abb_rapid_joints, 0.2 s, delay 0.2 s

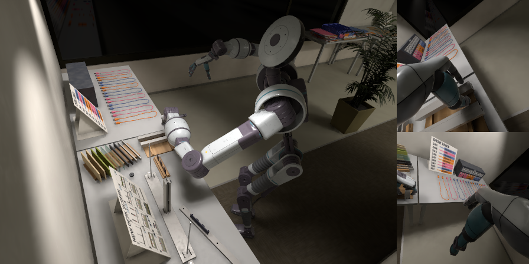R joints 21 86 9 132 -113 71 -136, 562 -407 351, 0 0 -100, 100 0 0, 119, tips 21 -14 152, 30 130 154, 6 130 155. L joints 73 27 -68 96 48 -59 11, 706 -72 54, 0 1 -100, -63 78 1, 26, tips 21 -26 153, 22 -90 155, 9 -54 93. Torso joints 481. Base. Camera 290 1230 1150, 11 -77 -63, -97 -21 8
T_ROB_R: MoveAbsJ [21.5,86.0,8.9,131.6,-113.0,70.6,-136.1], vmax, fine, tool0;
T_ROB_R: g_MoveTo 119.0;
T_ROB_R: Set_thumb [21.3,-13.5,151.9];
T_ROB_R: Set_index [29.9,129.6,153.6];
T_ROB_R: Set_middle [5.7,130.3,154.5];
T_ROB_L: MoveAbsJ [72.9,26.8,-67.8,95.7,48.4,-58.8,11.0], vmax, fine, tool0;
T_ROB_L: g_MoveTo 25.8;
T_ROB_L: Set_thumb [21.1,-25.6,153.5];
T_ROB_L: Set_index [22.3,-89.7,154.9];
T_ROB_L: Set_middle [8.8,-54.1,93.2];
Set_torso [481.0];
Set_base [0.0,0.0,0.0];

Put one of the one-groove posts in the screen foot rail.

T_ROB_R: MoveAbsJ [21.5,86.0,8.9,131.5,-112.9,70.6,-136.1], vmax, fine, tool0;
T_ROB_R: Set_thumb [21.3,-13.4,152.0];
T_ROB_R: Set_index [30.0,129.5,153.6];
T_ROB_R: Set_middle [5.7,130.2,154.5];
T_ROB_L: MoveAbsJ [71.4,26.3,-68.2,93.9,47.2,-56.6,10.1], vmax, fine, tool0;
T_ROB_L: Set_thumb [21.5,-25.8,153.1];
T_ROB_L: Set_index [22.2,-89.7,154.5];
T_ROB_L: Set_middle [8.3,-54.3,93.1];
Set_base [-0.1,0.0,0.0];
